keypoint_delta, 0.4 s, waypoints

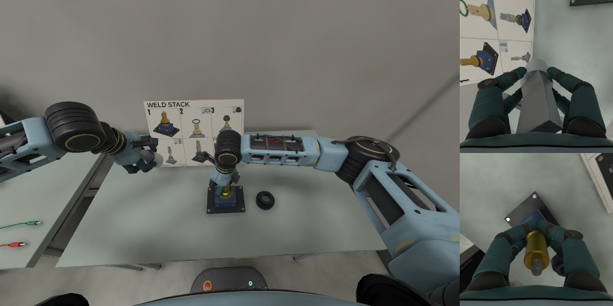R -30 497 278, -12 99 9, 58 0 82, 0, tips 19 -5 131, 19 8 131, -19 31 131, -19 -27 131. L -259 373 307, 4 90 44, 10 43 -90, 29, tips 19 23 131, 19 -22 131, -19 -22 131, -19 23 131. Base. Camera 606, 0 75 66, 100 0 0

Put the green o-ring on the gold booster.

R500504499495499493506499509t500488502i500510501m500505500r500495500 L500499499498493514501506488t498474490i501540476m501538479r501458475 B500500500
